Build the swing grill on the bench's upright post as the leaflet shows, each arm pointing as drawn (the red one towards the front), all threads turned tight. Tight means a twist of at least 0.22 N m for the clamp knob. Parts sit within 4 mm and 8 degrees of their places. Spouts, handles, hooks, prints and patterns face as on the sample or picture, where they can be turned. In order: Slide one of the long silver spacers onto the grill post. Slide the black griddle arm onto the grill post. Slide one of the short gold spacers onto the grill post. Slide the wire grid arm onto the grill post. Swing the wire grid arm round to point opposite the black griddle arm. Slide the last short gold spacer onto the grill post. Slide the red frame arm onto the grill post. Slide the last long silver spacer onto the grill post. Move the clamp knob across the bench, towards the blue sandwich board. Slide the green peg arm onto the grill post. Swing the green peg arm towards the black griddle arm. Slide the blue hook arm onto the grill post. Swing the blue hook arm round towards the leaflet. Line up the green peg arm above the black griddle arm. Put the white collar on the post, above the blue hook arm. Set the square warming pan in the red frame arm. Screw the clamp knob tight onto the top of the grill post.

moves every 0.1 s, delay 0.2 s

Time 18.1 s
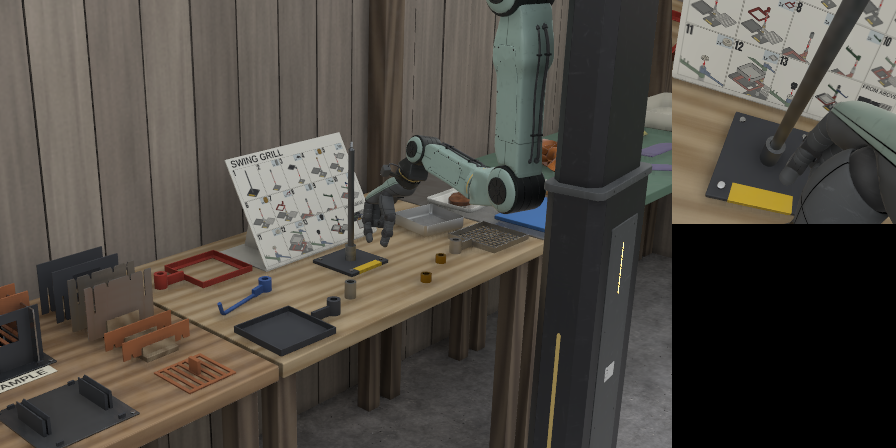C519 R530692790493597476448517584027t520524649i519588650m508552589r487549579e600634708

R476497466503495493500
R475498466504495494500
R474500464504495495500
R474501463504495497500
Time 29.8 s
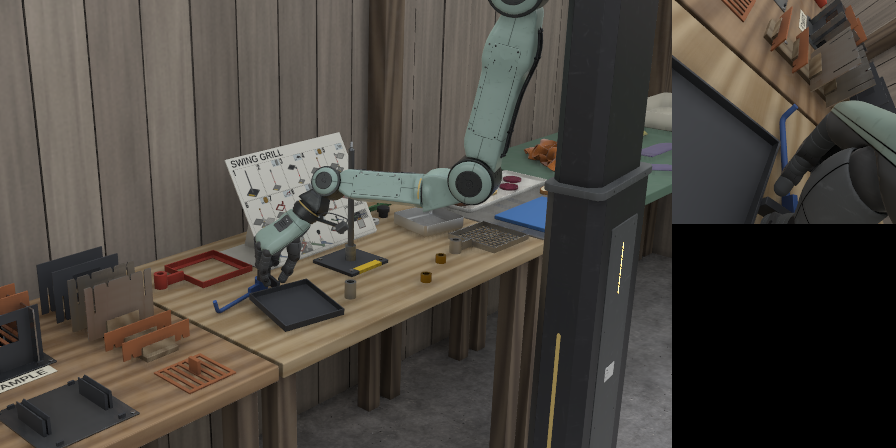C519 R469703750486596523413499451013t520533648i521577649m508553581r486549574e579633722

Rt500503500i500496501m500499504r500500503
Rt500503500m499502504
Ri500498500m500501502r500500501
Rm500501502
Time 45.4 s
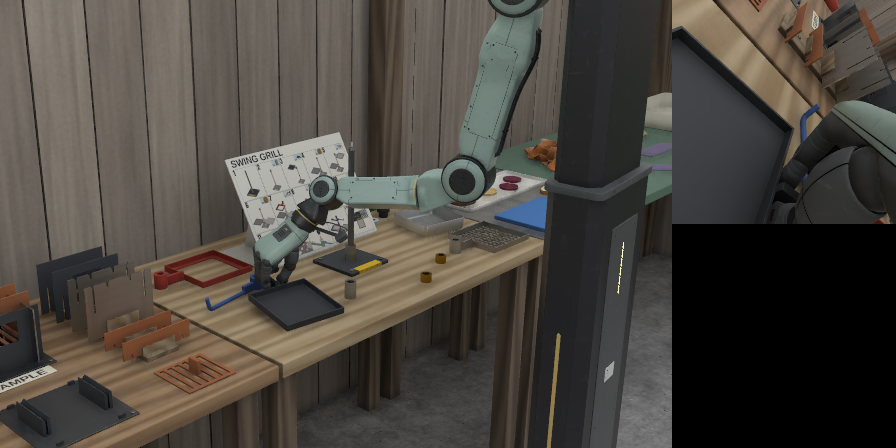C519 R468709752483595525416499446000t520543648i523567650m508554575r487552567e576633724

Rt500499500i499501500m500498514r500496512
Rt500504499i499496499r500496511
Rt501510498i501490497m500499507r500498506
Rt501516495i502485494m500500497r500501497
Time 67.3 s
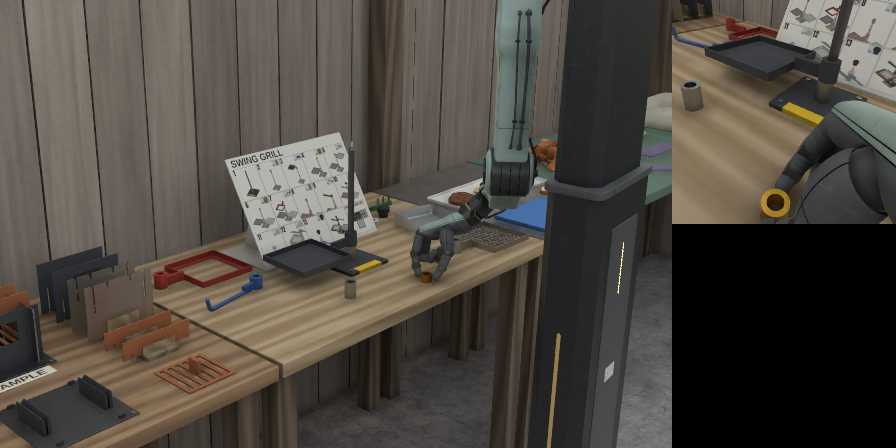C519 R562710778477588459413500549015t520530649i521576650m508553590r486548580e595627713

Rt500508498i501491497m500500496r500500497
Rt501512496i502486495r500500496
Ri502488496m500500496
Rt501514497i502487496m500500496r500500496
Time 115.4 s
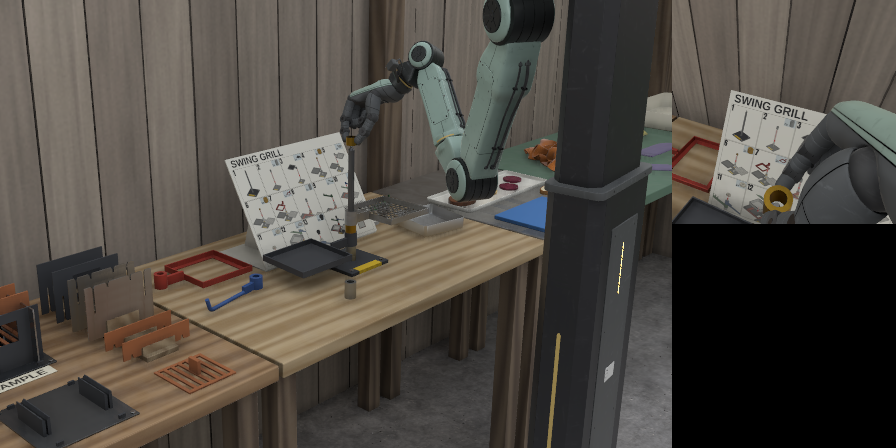C519 R516634808467588466429500570009t520537648i521577650m508554576r486552567e583643748

R500539499
R500544499
R500547500
R501547500
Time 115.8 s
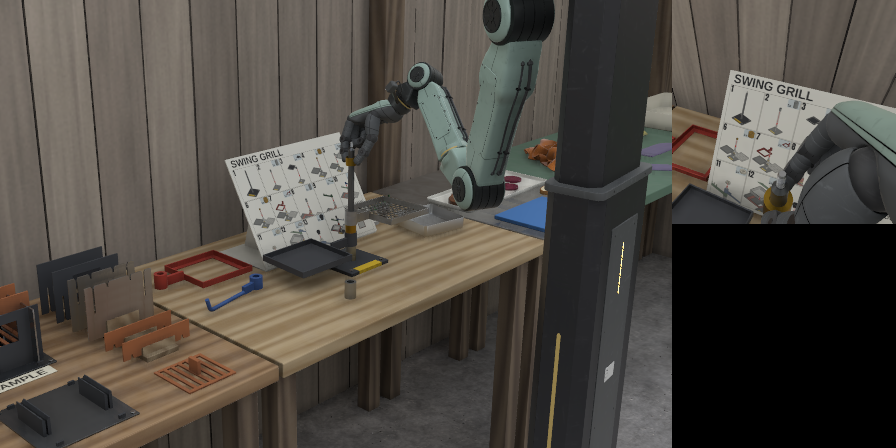C519 R516647808467588466429501570009t520537648i521576650m508554576r486552567e585645742

R501543500
R500534500
R500525500
R500515500t500512497
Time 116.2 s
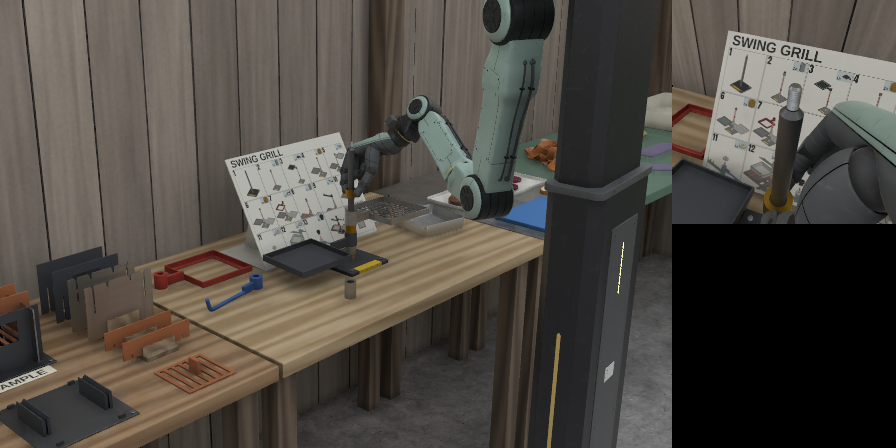C519 R516667808467588466429501570009t520537648i521576650m508554576r486552567e588647733

R500507500
hold
hold
R500501500t500506499i501494499
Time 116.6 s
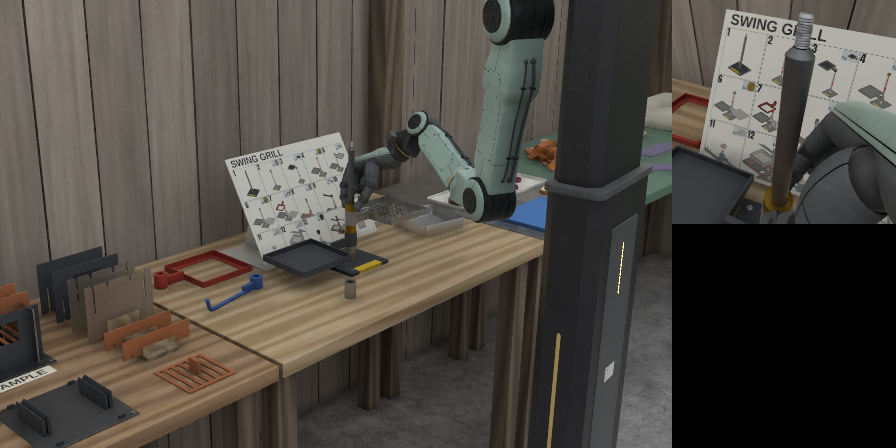C519 R516675808467588466429500570009t520536648i521576650m508554576r486552567e589647731

Rt500501500i500499500
R501500501t500499500i500501500
R502500501
R503499502t500499500i500501500
R504497505t500499500
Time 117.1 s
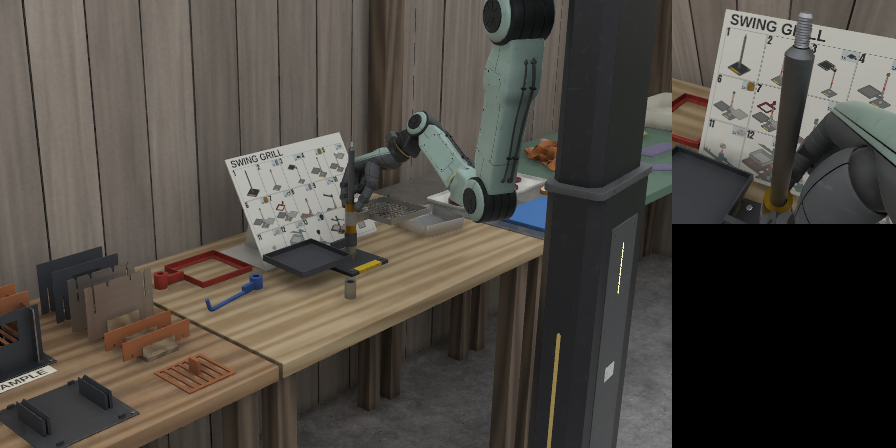C519 R516675808467588466429500570012t520535649i521578650m508554576r486552567e589648731

R509494508t500495500i499505500m500500501r500500501
R514492510500499500500t500492500i499509500m500499506r500498505
R519492508501496499500t500491500i499509500m500500507r500496508
R524495503501493497500m500500507r500497508
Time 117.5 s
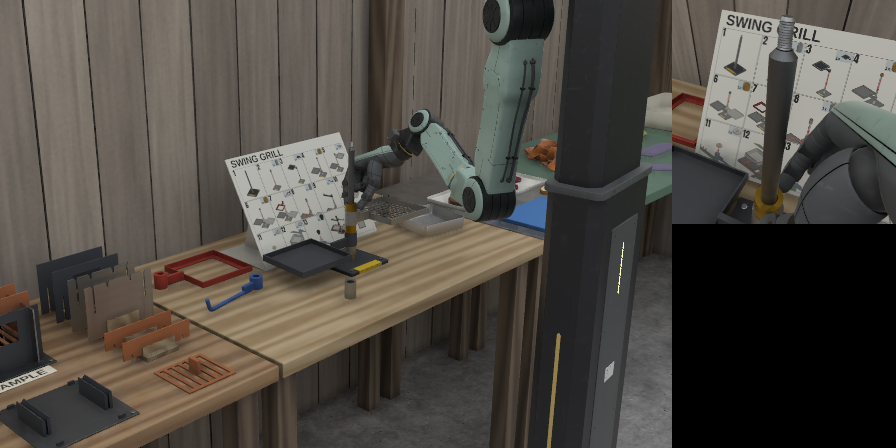C519 R519674810467588466429500570014t520533649i520579650m508554576r486552567e589647733

R526499495502489496500m499500507r500499507
R525502487503485495500t500498500m499499506r500500505
R520505481503483495500m500500503
R515506477503482495500m500500502
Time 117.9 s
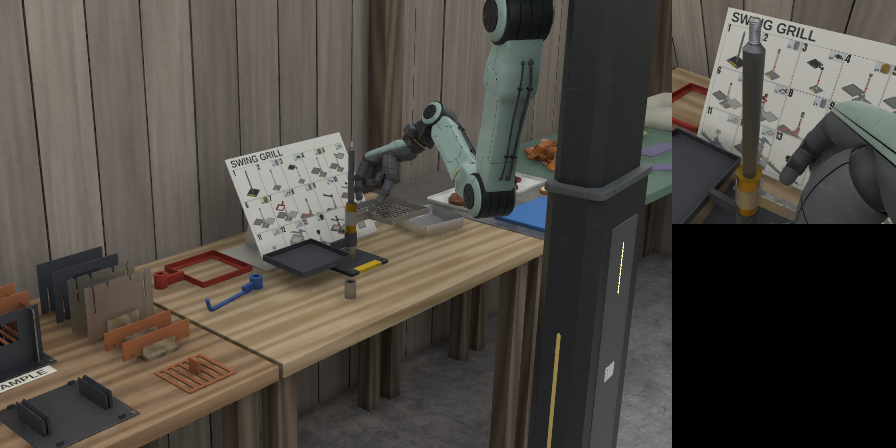C519 R529672811473590465422501562027t520525649i519588650m508553585r486549576e590647736

R509506476504482495500
R504507475504482495500
R500507474504482496500m500500501
R497506474504481497500
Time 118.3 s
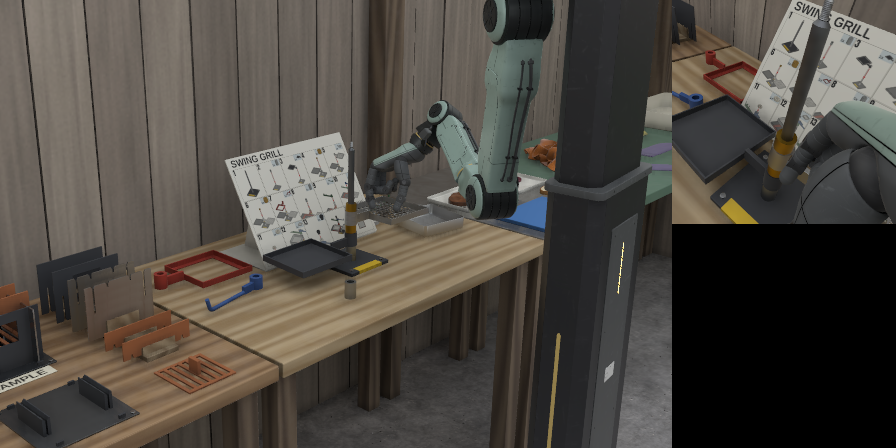C519 R537674802489593466408504540028t520524649i520589650m508552589r486549579e591647734

R493506475503481497500
R491507476503482497500
R489507475504482498500
R487506475504482499500
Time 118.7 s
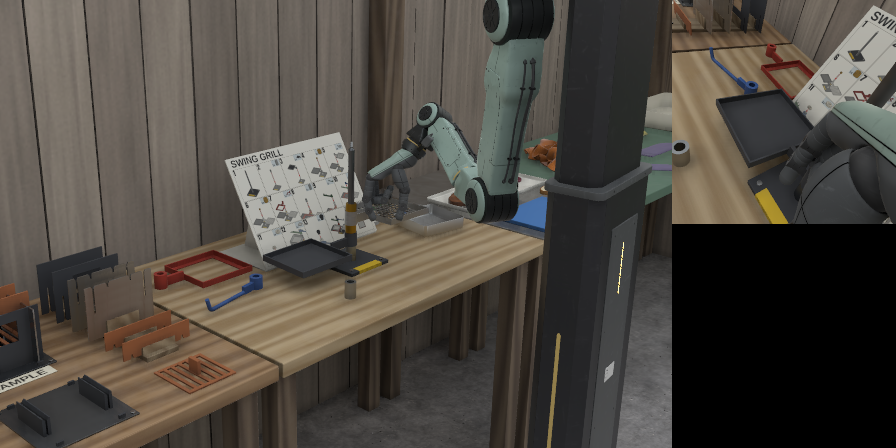C519 R535678789505596472401508509028t520524649i520589650m508552589r486549579e590648730

R485506476504482499500
R484506477504482499500
R483506477504482499500
R481506477503482500500
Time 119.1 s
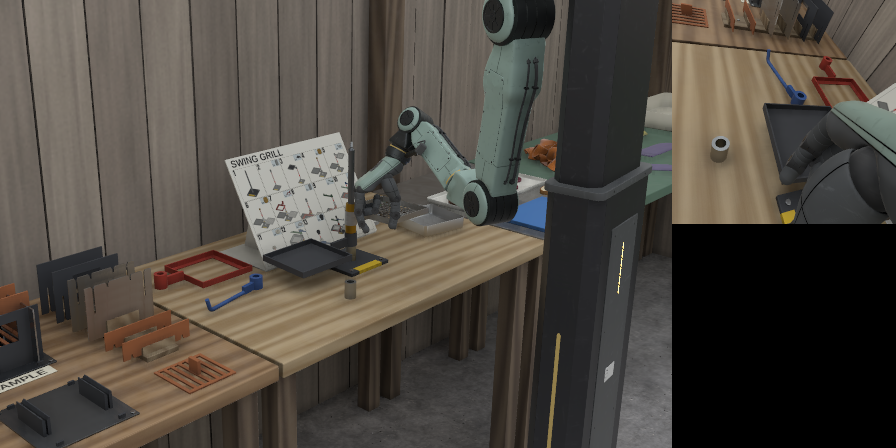C519 R531680780514597480402511485028t520524649i520589650m508552589r486549579e589648728

R481506478503482500500
R481506479504482500500
R480506480504481501500
R479506480503481501500
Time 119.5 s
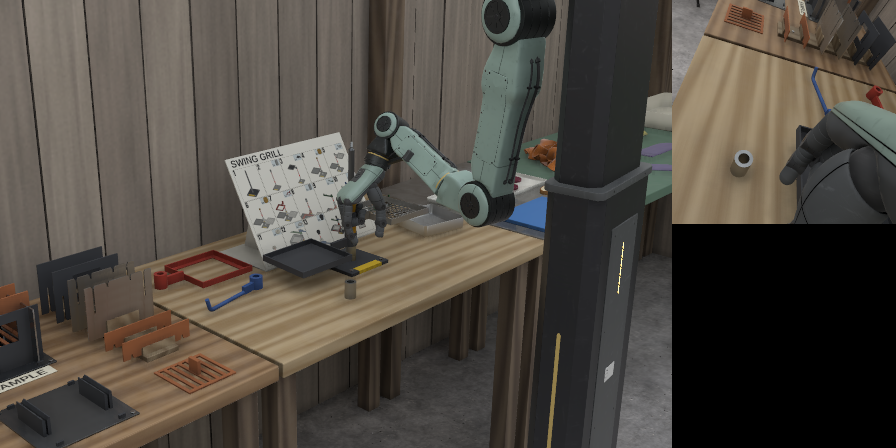C519 R522684769520598492411515456028t520524649i520589650m508552589r486549579e585648727

R479506481503482501500
R478505481503482502500
R478505482502482502500
R479505483502482502500
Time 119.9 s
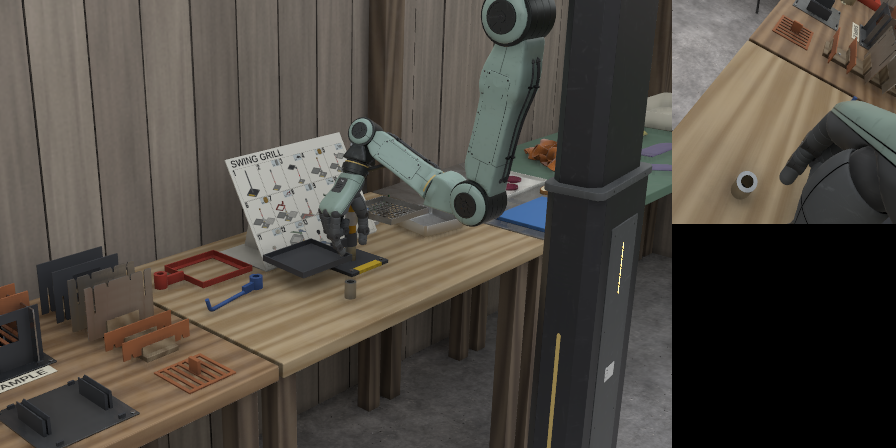C519 R513686762520598503425517436028t520524649i520589650m508552589r486549579e582647728

R478505484503481502500
R478505484503481502500
R478505485502482503500
R478505486502482503500
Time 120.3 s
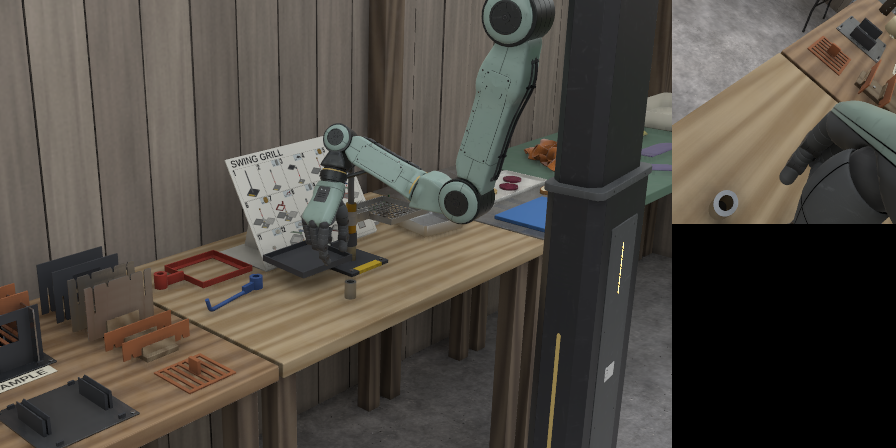C519 R503688755516598513447519418028t520524649i520589650m508552589r486549579e575646729

R478505487502482503500
R479505488502481503500
R479504489502481503500
R478504489501482503500
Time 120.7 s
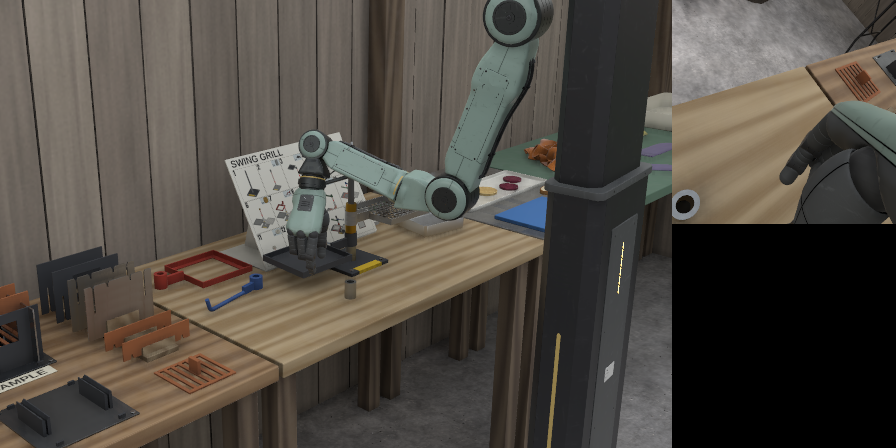C519 R493691749508598520471521407028t520524649i520589650m508552589r486549579e567644729

R478504490501482503500
R479504491501481503500
R480504492501481503500
R480504493501481503500
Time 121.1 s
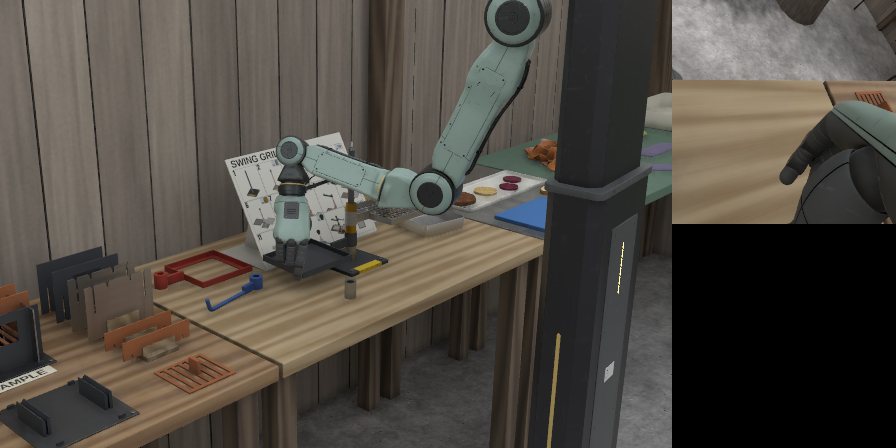C519 R481693744496597523502524403028t520524649i520589650m508552589r486549579e556640730

R480504494501482503500
R480503494501482503500
R480503495500481503500
R481503496500481503500
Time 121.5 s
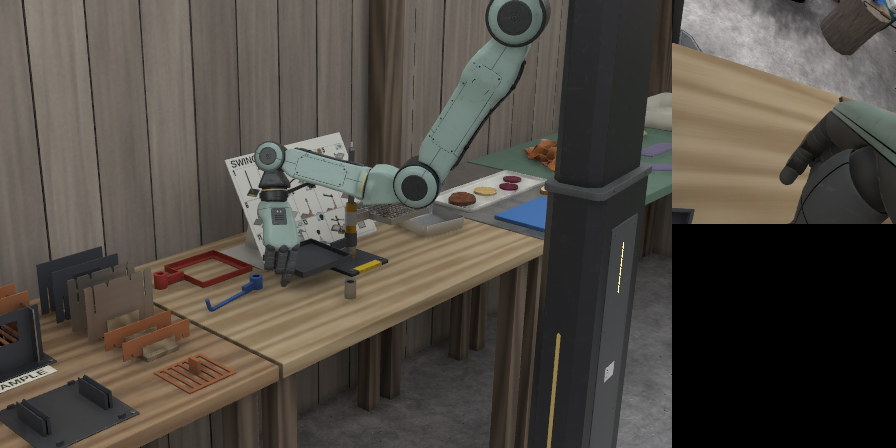C519 R473695741487596523526526407028t520524649i520589650m508552589r486549579e549637730

R481503497500481503500
R482503497500482503500
R484503498500484503500
R486502499499486502500
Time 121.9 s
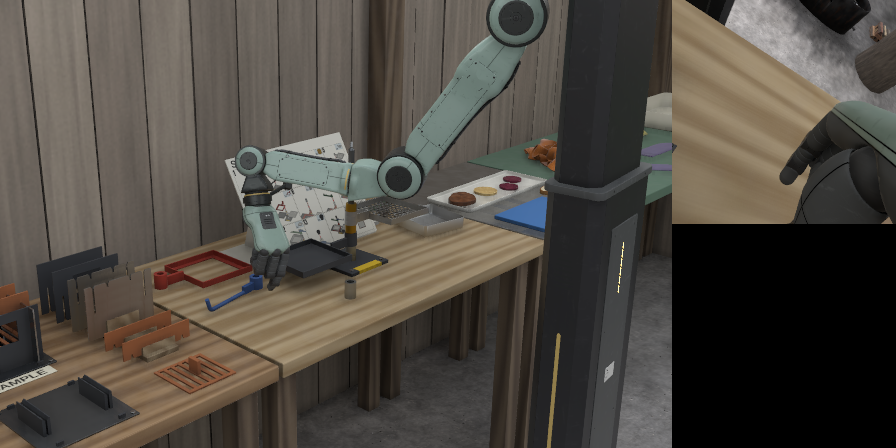C519 R462697739475595516554528420028t520524649i520589650m508552589r486549579e538630730

R490501500499490501500
R494501500500494501500
R498500500500497501500
hold
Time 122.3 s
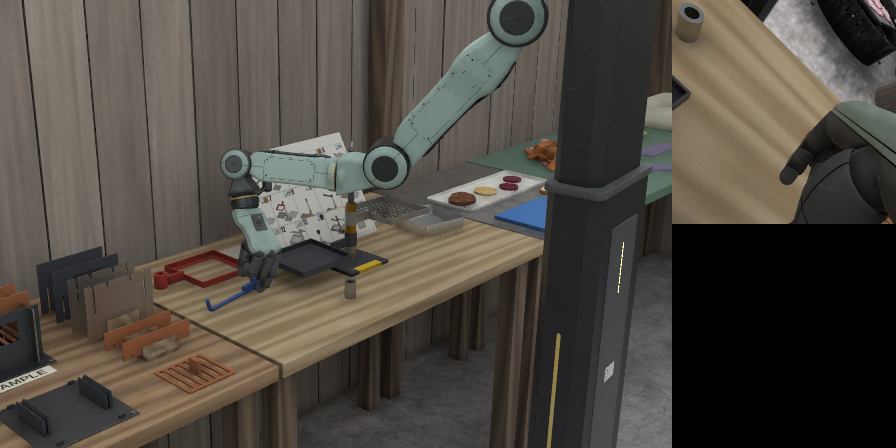C519 R457698739471595510567528431028t520524649i520589650m508552589r486549579e532626730

hold
hold
hold
hold
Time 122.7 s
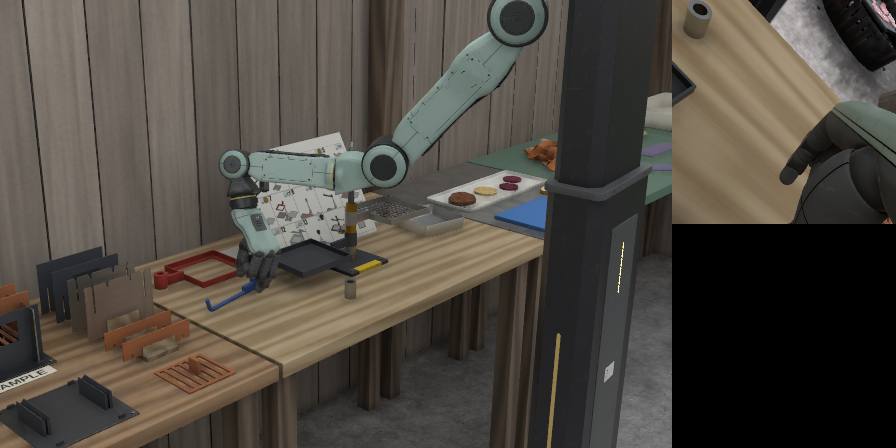C519 R456698739470595510568529433028t520524649i520589650m508552589r486549579e533626730

B503500500
B510500500
B521500500
B533500499
B542500499
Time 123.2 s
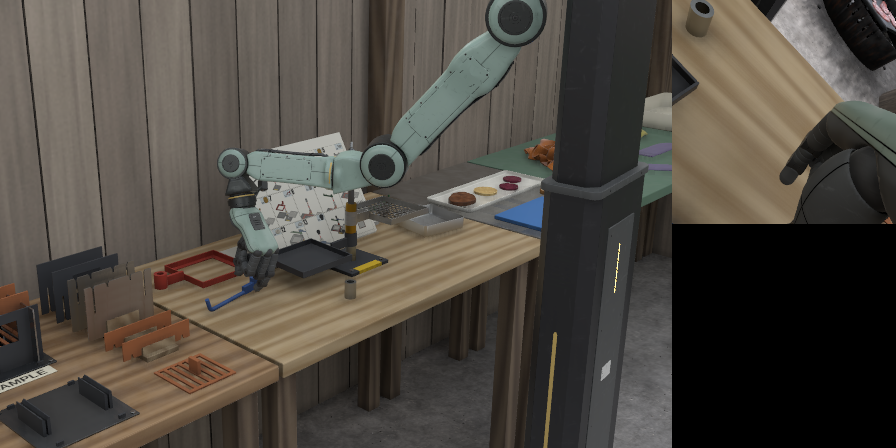C519 R455697740469595510568529433028t520524649i520589650m508552589r486549579e531626731

B548500499
B553500499
B556500499
B556500499
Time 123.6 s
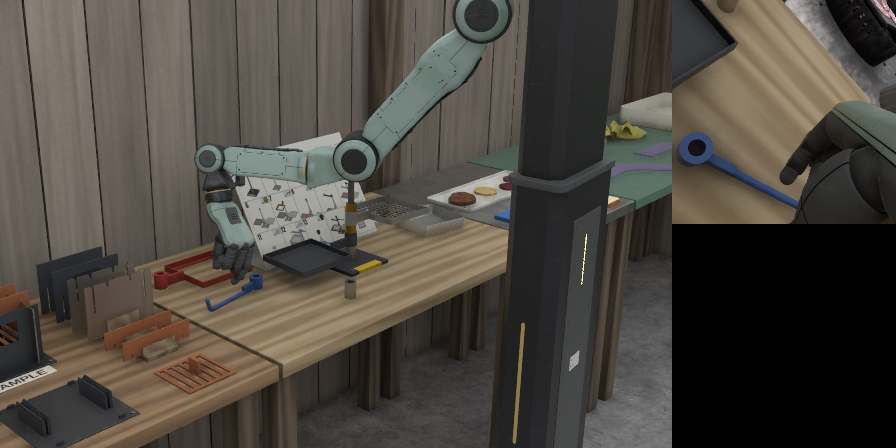C519 R439698753470595510568529432028t520524649i520589650m508552589r486549579e518626742

B554500499
B549500500
B542500500
B533500500
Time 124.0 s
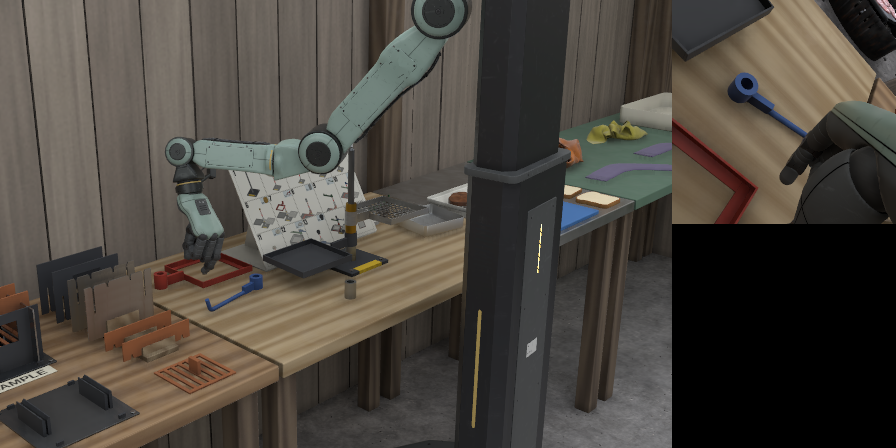C519 R418698770470595510568529432028t520524649i520589650m508552589r486549579e494626761

B524500500
B513500500
hold
hold
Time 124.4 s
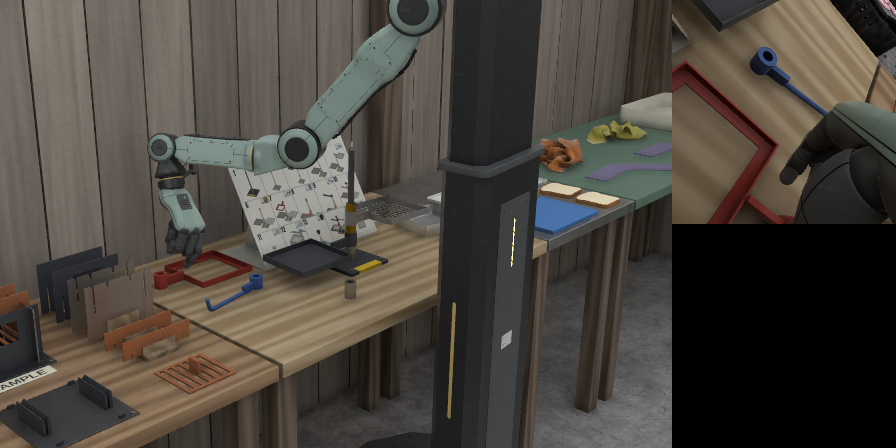C519 R409698777470595510568529432028t520524649i520589650m508552589r486549579e486626768

hold
hold
hold
R499503500499500499500t500502500i500498500
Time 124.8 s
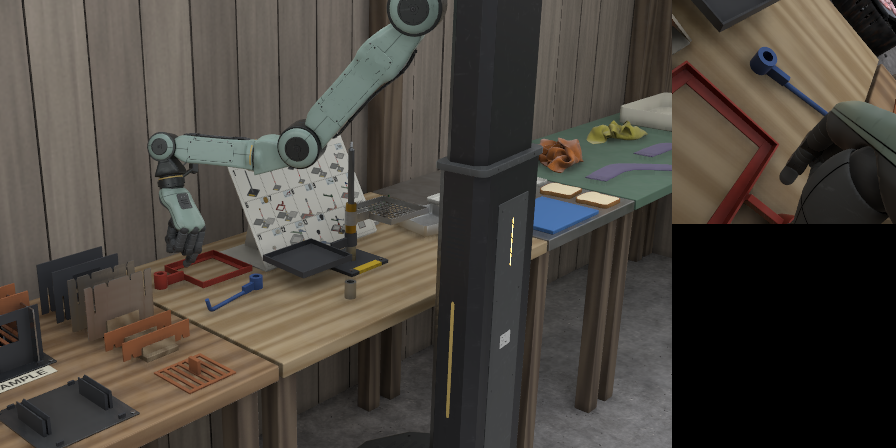C519 R410697777470595510568529432028t520524649i520589650m508552589r486549579e486626768

R500506500498500498500t500505500i500494500
R501510500498500497500t500505500
R500514500497500497500t499505500i500494500
R499517500497499497500t500504500i501494500
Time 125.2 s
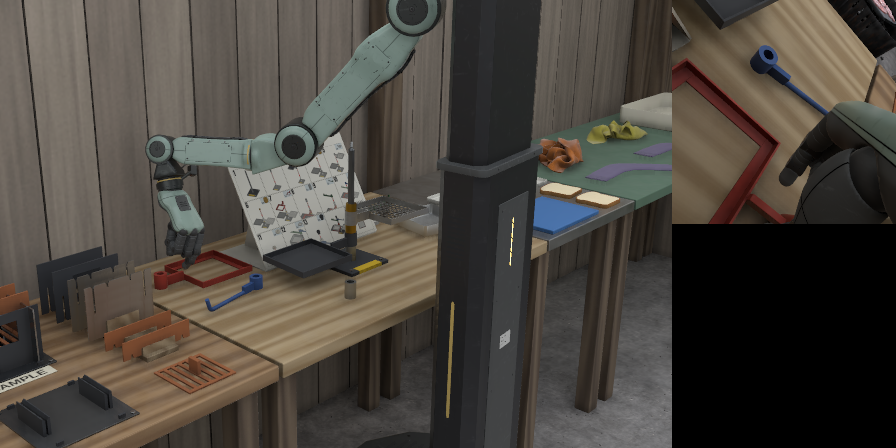C519 R410700777472596508568525432022t520527649i520584650m508552589r486549579e483624769

R500518500498499497500t500504500i501494500
R500514500499500499500t500504500i501494500
R500510500t500504500i500494500
R501507500t500505500i500494500
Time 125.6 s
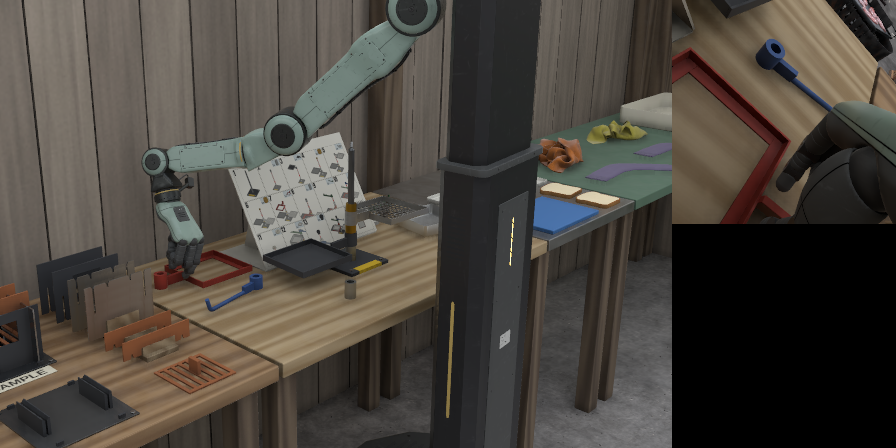C519 R410707777476597505570521432015t520532649i521579650m508552589r486549579e478619771

R500504500t500505500i501494500
R499502500t500505500i501494500
Rt500505500i501494500
Rt500505500i501494500
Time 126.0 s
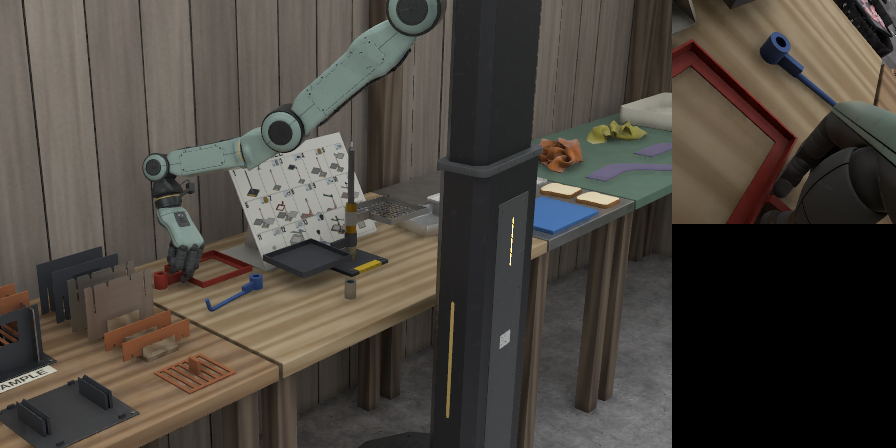C519 R410710777476597505570521431004t520538649i522570651m508552590r486549579e476617772

Rt500505500i501494500
Rt500504498i500495498
Rt502518493i503482492m500500497r500500498
Rt504532486i506470483m500499496r500500496
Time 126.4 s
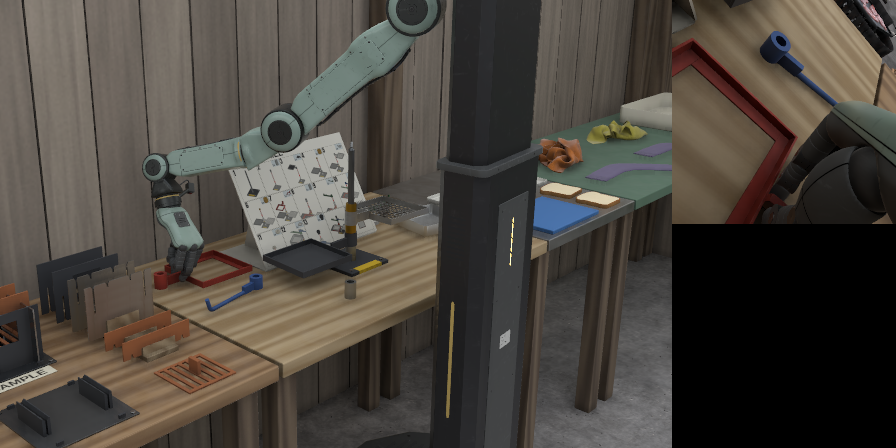C519 R409710777476597505570521431000t520541649i522566651m508552590r486549579e476617772

R500500500t505538482i508465480
Rm500500496r500500497
Rt504537483m500500496r500500497
Rm500500496r500501497
